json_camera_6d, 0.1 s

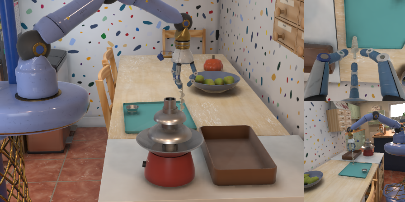R 124 -73 1769, 1 94 33, 40 -30 87, 37, tips 0 -26 147, 22 13 147, -24 14 146. Base. Camera 717, -1 -94 -33
{"arm": {"position": [0.124, -0.073, 1.769], "rotation": [-0.918, -0.124, 0.377, 0.396, -0.303, 0.867], "gripper": 0.037, "thumb": [0.000, -0.026, 0.147], "index": [0.022, 0.013, 0.147], "middle": [-0.024, 0.014, 0.146]}, "base": [0.000, 0.000, 0.000]}

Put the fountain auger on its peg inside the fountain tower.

{"arm": {"position": [0.124, -0.072, 1.770], "rotation": [-0.918, -0.123, 0.377, 0.396, -0.305, 0.866], "gripper": 0.028, "thumb": [0.000, -0.021, 0.147], "index": [0.017, 0.010, 0.147], "middle": [-0.020, 0.012, 0.146]}, "base": [0.000, 0.000, 0.000]}
